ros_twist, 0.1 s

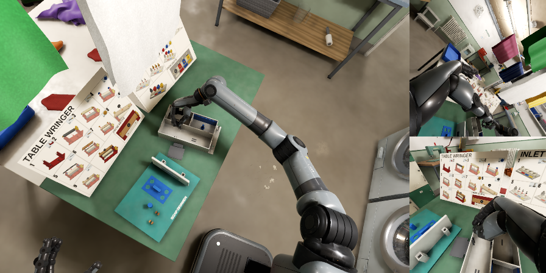R 572 -467 144, -5 63 -78, 100 2 -4, 0, tips 17 42 121, 24 55 124, 6 53 123, -13 40 64. L 603 36 414, -2 -100 4, -99 2 11, 96, tips 17 13 122, 29 -106 124, 6 -107 125, -18 -107 121. Camera 415 -87 1000, 4 -40 -92, -93 -35 12

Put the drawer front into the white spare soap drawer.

right_twist: {linear: {x: -0.035, y: 0.077, z: -0.003}, angular: {x: -0.10, y: -0.03, z: -0.85}}
right_gripper: {position: 0.027}
right_thumb: {thumb_x: 0.001, thumb_y: -0.021, thumb_z: 0.003}
right_index: {index_x: 0.002, index_y: 0.032, index_z: 0.004}
right_middle: {middle_x: 0.000, middle_y: 0.009, middle_z: -0.001}
right_ring: {ring_x: 0.000, ring_y: 0.000, ring_z: 0.000}
left_twist: {linear: {x: 0.000, y: 0.000, z: 0.000}, angular: {x: 0.00, y: 0.00, z: 0.00}}
left_gripper: {position: 0.096}
left_thumb: {thumb_x: 0.000, thumb_y: 0.000, thumb_z: 0.000}
left_index: {index_x: 0.000, index_y: 0.000, index_z: 0.000}
left_middle: {middle_x: 0.000, middle_y: 0.000, middle_z: 0.000}
left_ring: {ring_x: 0.000, ring_y: 0.000, ring_z: 0.000}
